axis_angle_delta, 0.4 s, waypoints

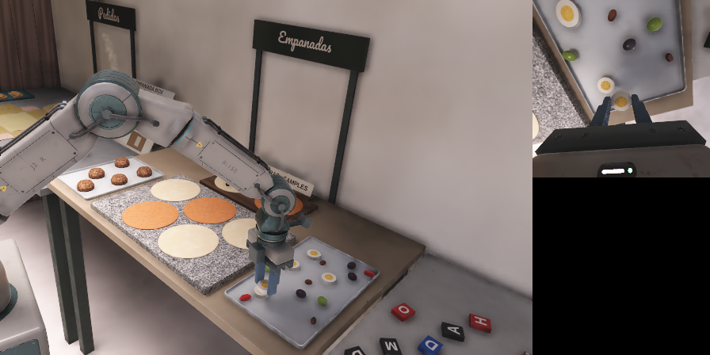R 595 -246 885, 0 0 -100, -2 -100 0, 37. Base. Camera 110 -804 1489, 57 70 -42, 80 -60 9

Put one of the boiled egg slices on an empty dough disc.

position: -2.3 14.1 0.1; rotation: 0.09 0.05 -1.00 2.6; gripper: 3.4
base: 0.0 0.0 0.0
